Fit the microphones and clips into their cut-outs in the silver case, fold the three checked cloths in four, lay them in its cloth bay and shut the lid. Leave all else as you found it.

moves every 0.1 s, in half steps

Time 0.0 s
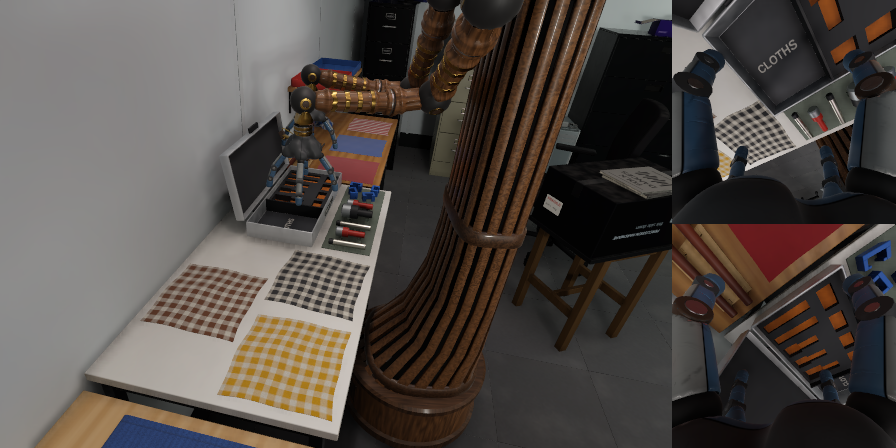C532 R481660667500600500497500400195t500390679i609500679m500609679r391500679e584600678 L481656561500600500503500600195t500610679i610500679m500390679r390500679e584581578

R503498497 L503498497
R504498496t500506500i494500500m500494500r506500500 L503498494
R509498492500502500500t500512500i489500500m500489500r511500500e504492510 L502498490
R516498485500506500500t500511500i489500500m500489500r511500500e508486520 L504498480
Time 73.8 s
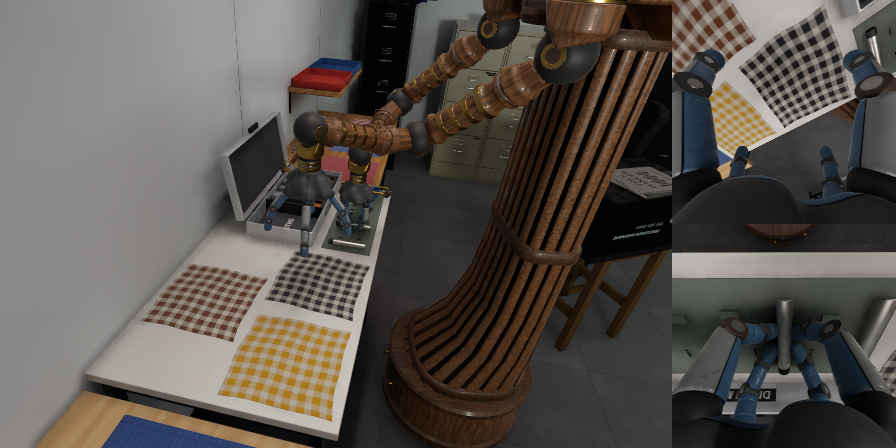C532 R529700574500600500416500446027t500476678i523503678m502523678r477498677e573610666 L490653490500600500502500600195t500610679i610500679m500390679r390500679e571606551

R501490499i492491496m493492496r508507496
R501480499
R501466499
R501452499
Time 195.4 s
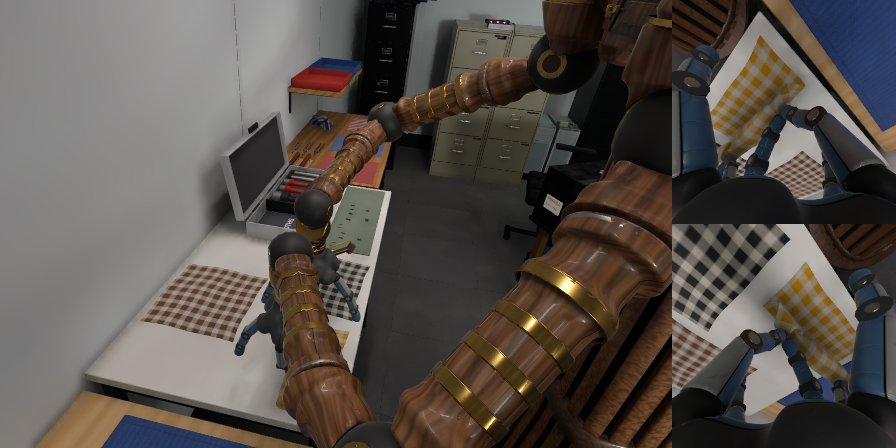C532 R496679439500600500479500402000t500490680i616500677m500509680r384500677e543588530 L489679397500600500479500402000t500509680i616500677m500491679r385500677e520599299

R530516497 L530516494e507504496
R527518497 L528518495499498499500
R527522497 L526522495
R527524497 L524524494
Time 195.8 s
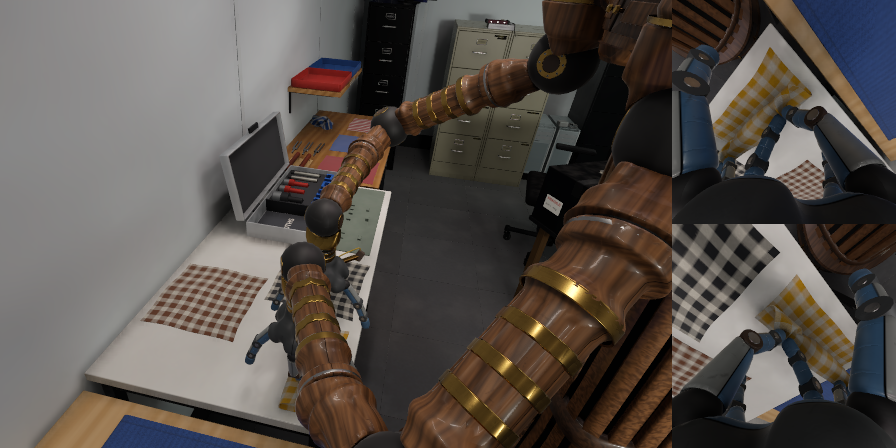C532 R502684438500600500479500402000t500490680i616500677m500509680r384500677e545591530 L494684396500600500480500402000t500509680i616500677m500491679r385500677e522601297

R524524497 L524524494
R523526495e503508494 L524526497
R521526497 L521526497
R520522498 L519522496
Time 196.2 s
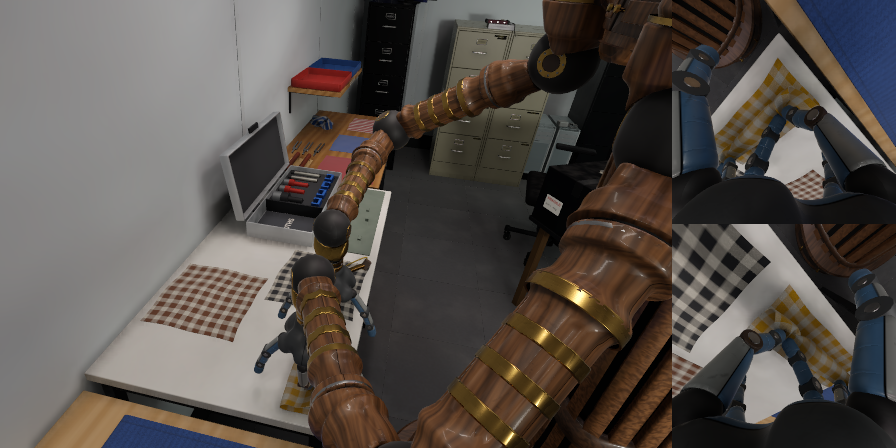C532 R507690437500600500479500402000t500490680i616500677m500509680r384500677e547593529 L499690395501600500480500402000t500509680i616500677m500491679r385500677e526603296

R517518498 L516518496
R510512499 L511512498
R508508500 L507508499
R506504500
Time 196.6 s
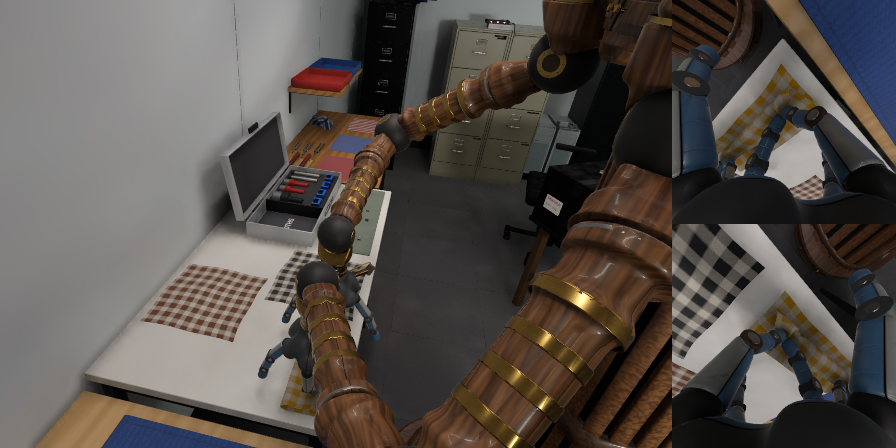C532 R509692436500600500479500402000t500490680i616500677m500509680r384500677e548595529 L501693395501600500480500402000t500509680i616500677m500491679r385500677e527604296

hold
L503498500
hold
R501498501
R500496503 L500498500
R497496503 L499496501
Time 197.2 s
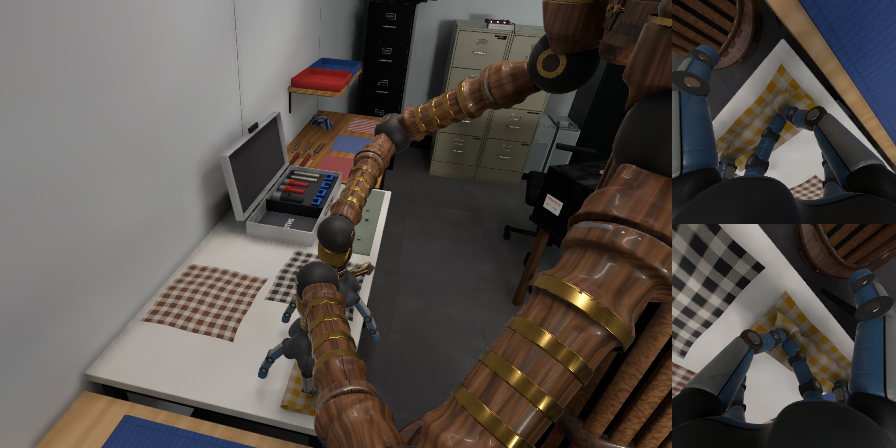C532 R508692437500600500479500402000t500490680i616500677m500509680r384500677e548595529 L500692395501600500480500402000t500509680i616500677m500491679r385500677e527604296

R494492503 L494492503
R491490503 L490488504
R487486504 L487486504
R484484504 L486484502
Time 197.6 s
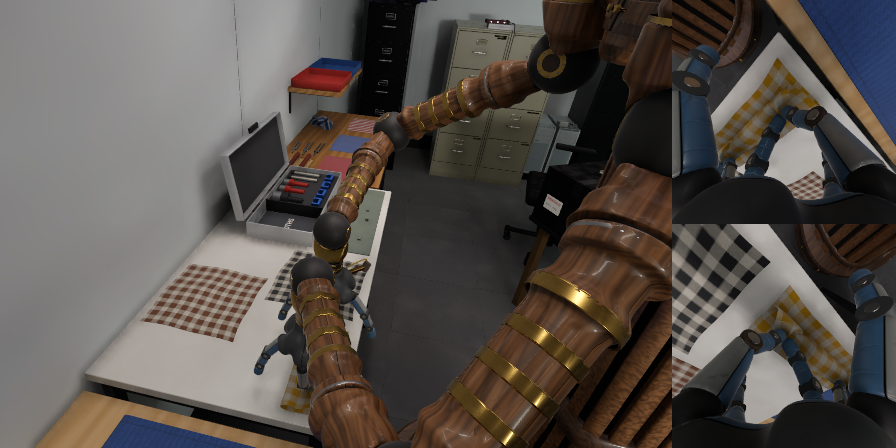C532 R506690437500600500479500402000t500490680i616500677m500509680r384500677e547594529 L498690396501600500480500402000t500509680i616500677m500491679r385500677e526603297

R483484505 L484484504500500503500
R483486505 L483486505
R484488504 L481486504
R484488504 L483486502
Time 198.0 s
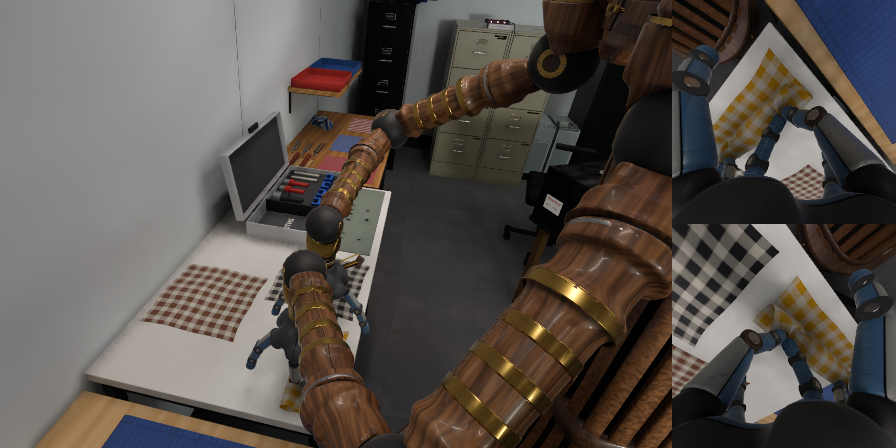C532 R501687438500600500479500402000t500490680i616500677m500509680r384500677e546592529 L493687396500600500480500402000t500509680i616500677m500491679r385500677e524602298

R481488504 L483488505
R480490505 L480490505
R480492505 L480492505
R481492506 L481492504
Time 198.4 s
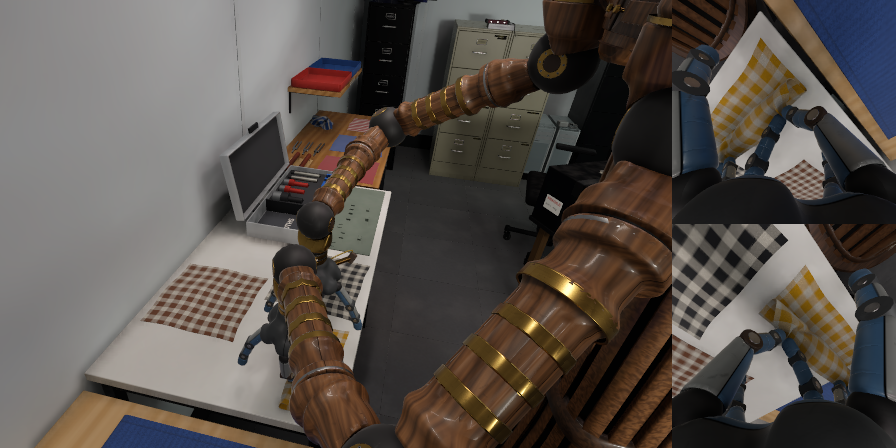C532 R497686439500600500479500402000t500490680i616500677m500509680r384500677e544591528 L489686397500600500480500402000t500509680i616500677m500491679r385500677e521601299

R484494507 L484494504
R486496505 L487496504
R491498503 L490498504
R496498501 L493498501
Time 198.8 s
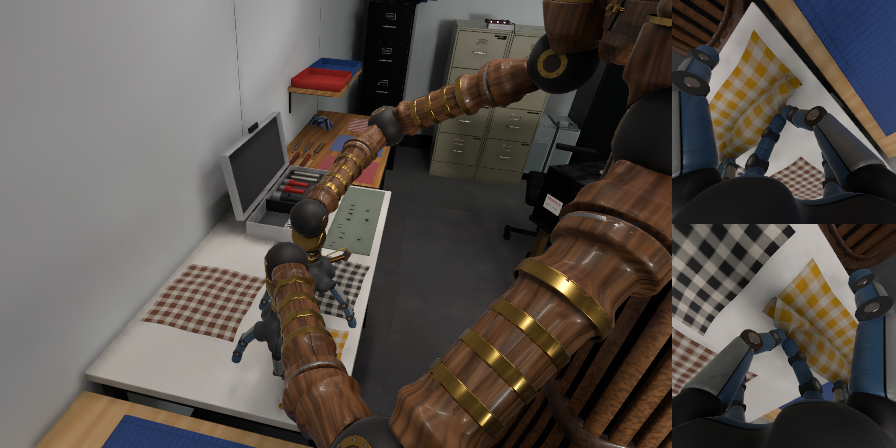C532 R494685440500600500479500402000t500490680i616500677m500509680r384500677e543590528 L486685398500600500480500402000t500509680i616500677m500491679r385500677e520600301

R499498501
hold
L503498500
hold
R501498501
R499498501500498500500 L499498501
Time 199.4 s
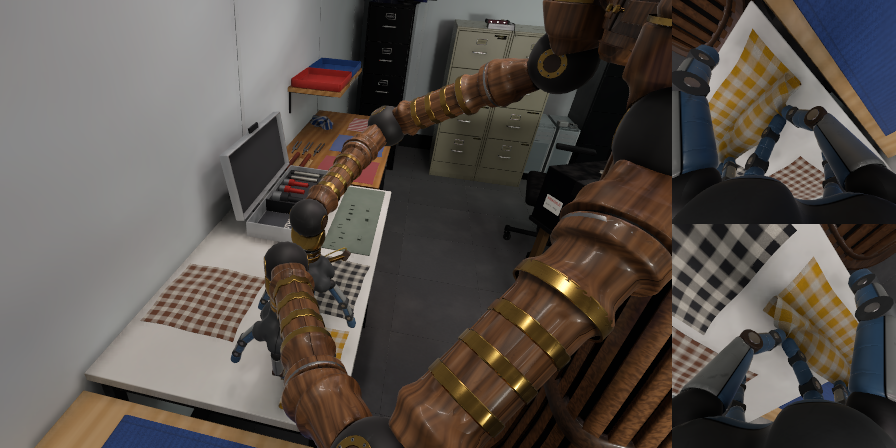C532 R493685440500600500479500402000t500490680i616500677m500509680r384500677e543590528 L485685398500600500480500402000t500509680i616500677m500491679r385500677e520600301

R496496501 L496496501
R491494503 L491494503
R487492504 L489492502
R484492504e487488495 L484492504
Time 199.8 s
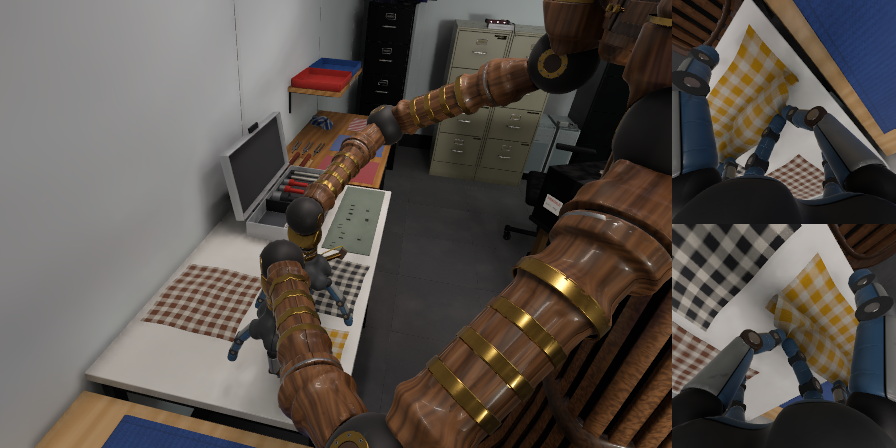C532 R491684440500600500480500402000t500490680i616500677m500509680r384500677e542589528 L483684399500600500480500402000t500509680i616500677m500491679r385500677e519600301

R481492504 L480490505
R480492505 L479490506
R479490506 L479492503
R479490506 L479492503
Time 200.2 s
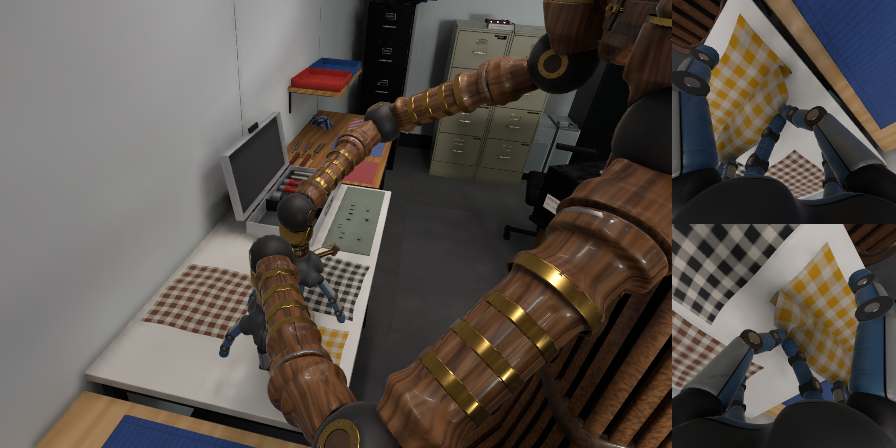C532 R486682441500600500480500402000t500490680i616500677m500509680r384500677e540587527 L478682400500600500480500402000t500509680i616500677m500491679r385500677e516598303

R480492505 L479492506501502501500
R480494505 L479494506
R479496503 L480494505500500500500
R480496505 L481496504
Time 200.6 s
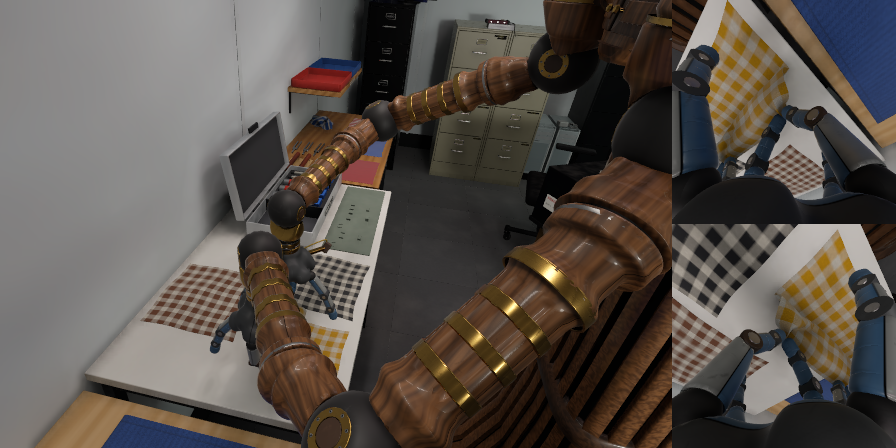C532 R481681442501600500480500402000t500490680i616500677m500509680r384500677e538586525 L473681401500600500479500402000t500509680i616500677m500491679r385500677e514597306

R486496505 L484498504
R491498503 L491498503
R494500503 L496498501
hold
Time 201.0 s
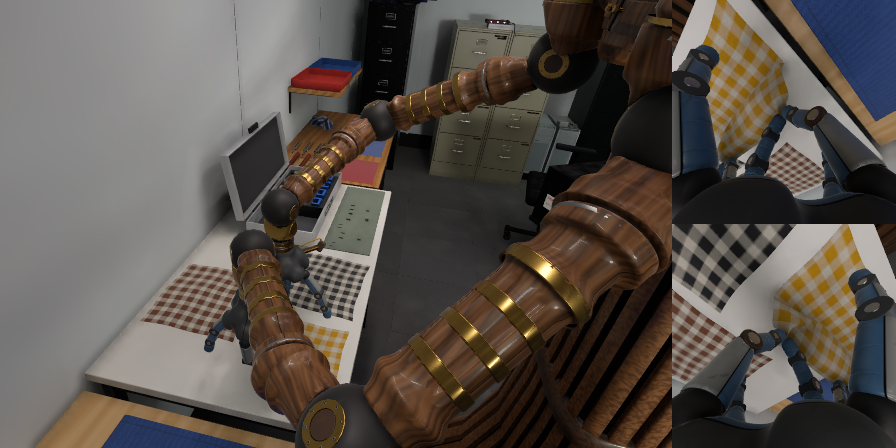C532 R478681443500600500480500402000t500490680i616500677m500509680r384500677e537585525 L470681401500600500479500402000t500509680i616500677m500491679r385500677e513596307

hold
hold
R503498500
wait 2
R506498500 L503498500
R508500500 L507498499
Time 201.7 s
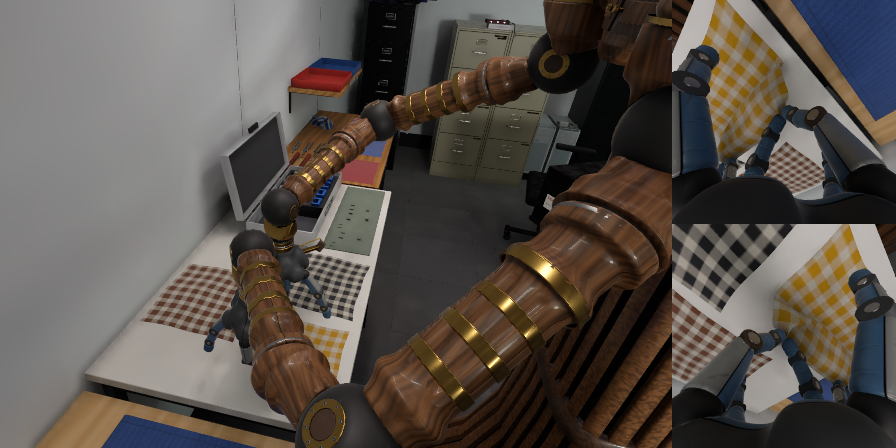C532 R478681443500600500480500402000t500490680i616500677m500509680r384500677e537586525 L470681401500600500479500402000t500509680i616500677m500491679r385500677e513596307

R513500499 L514500498
R517500498 L519502496
R521502497e503500503 L523502495e502500493
R527504497e504502504 L527502494
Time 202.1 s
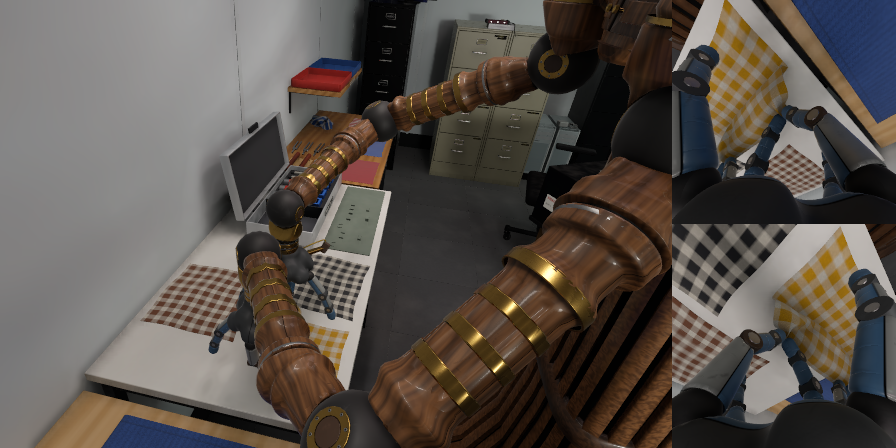C532 R481682442500600500480500402000t500490680i616500677m500509680r384500677e538586526 L474682401500600500479500402000t500509680i616500677m500491679r385500677e514597305

R528504495e507506504 L527504494
R530506494e508508503 L530506494
R528508495e507510502 L530508494
R528508495e508510503 L528508495
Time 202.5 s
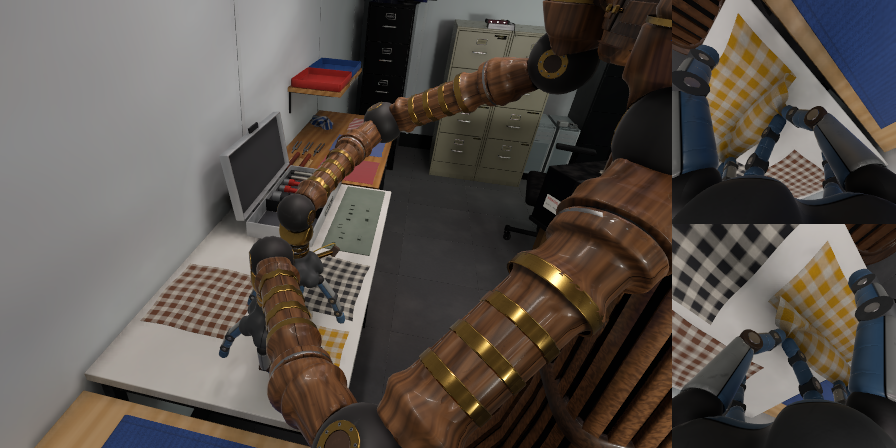C532 R487683441500600500480500402000t500490680i616500677m500509680r384500677e540588527 L479683399500600500479500402000t500509680i616500677m500491679r385500677e517598302

R527510497e507508502 L528510495
R526512498 L527512494
R526514495500502500500 L526514495
R526516495 L526516495
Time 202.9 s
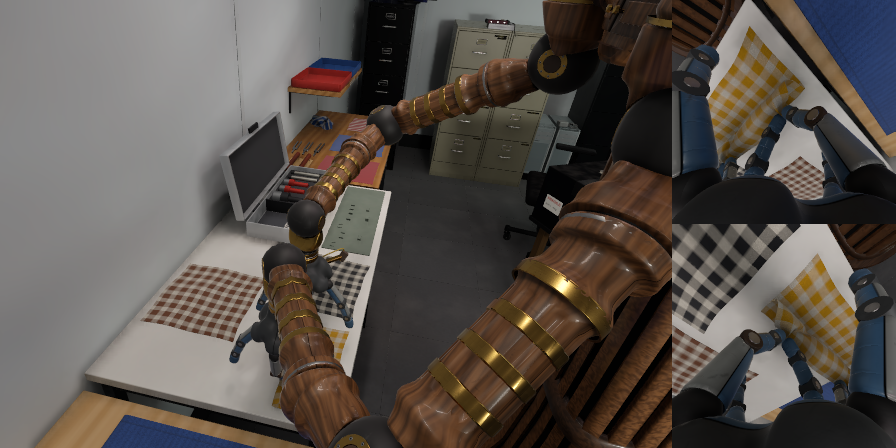C532 R493686440500600500480500402000t500490680i616500677m500509680r384500677e542590528 L485686398500600500479500402000t500509680i616500677m500491679r385500677e520600301

R524518497 L524516497
R524518497 L523516495
R521518497 L523518495
R521518497 L521518497
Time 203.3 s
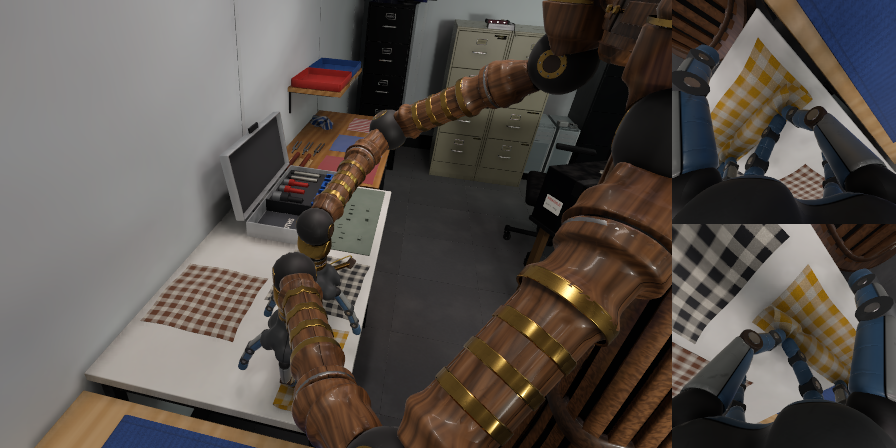C532 R497690439500600500479500402000t500490680i616500677m500509680r384500677e545593528 L490690397500600500479500402000t500509680i616500677m500491679r385500677e523603299

R520518498 L520518498
R517516498 L517516498
R511510498 L513512496
R510506499 L509508497
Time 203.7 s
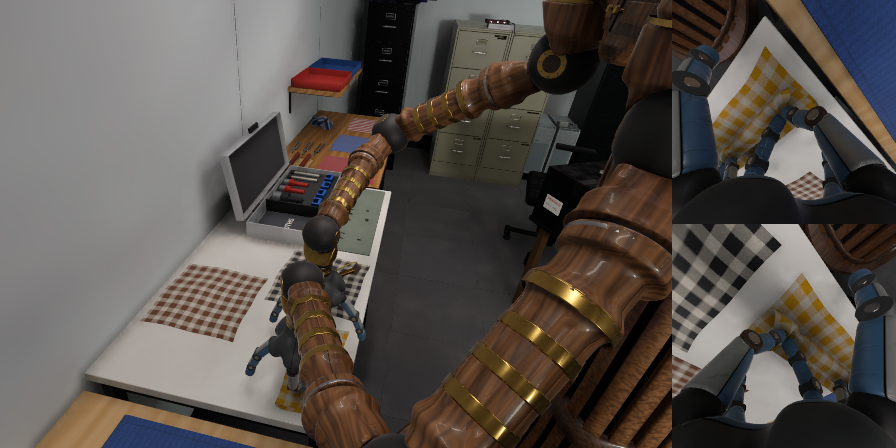C532 R500694438500600500479500402000t500490680i616500677m500509680r384500677e546595527 L493694397500600500479500402000t500509680i616500677m500491679r385500677e525604299

R506504500
L503500500
L503498500
R503498500
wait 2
